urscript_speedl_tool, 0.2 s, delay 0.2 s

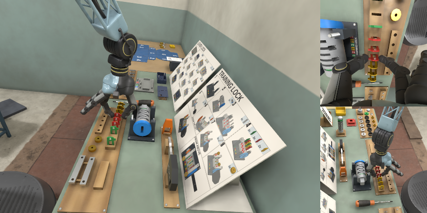R -118 437 591, -3 100 -1, -100 -3 -3, 26, tips 0 -26 176, 30 124 157, 0 24 179, -30 125 157. Camera 487, 7 54 84, 99 -12 0

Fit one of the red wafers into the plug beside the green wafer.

speedl(in_tool([0.000, 0.001, -0.062, 0.00, 0.00, 0.00]), a=5)
rq_move(239)
set_thumb([0.000, 0.000, 0.000])
set_index([0.000, -0.025, 0.018])
set_middle([0.000, 0.000, 0.000])
set_ring([0.000, -0.020, 0.013])
